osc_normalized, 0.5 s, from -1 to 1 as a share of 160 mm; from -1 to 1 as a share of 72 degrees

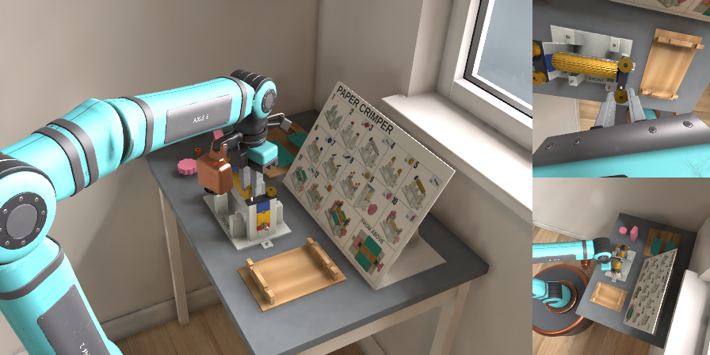R 494 113 159, -1 0 -100, 10 -100 0, 21. Camera -136 -617 903, 54 59 -60, 73 -68 0

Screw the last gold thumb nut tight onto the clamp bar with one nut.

[0.001, 0.000, -0.004, 0.000, 0.000, 0.000, 0.99]
